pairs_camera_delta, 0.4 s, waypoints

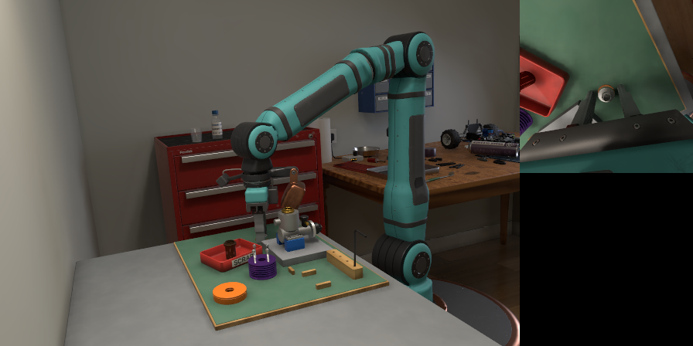R 4 146 1031, 8 98 20, 8 -21 97, 40. Camera 372, -8 -98 -20

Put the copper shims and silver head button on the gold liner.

position x=+0 y=+1 z=+1 grip=-14
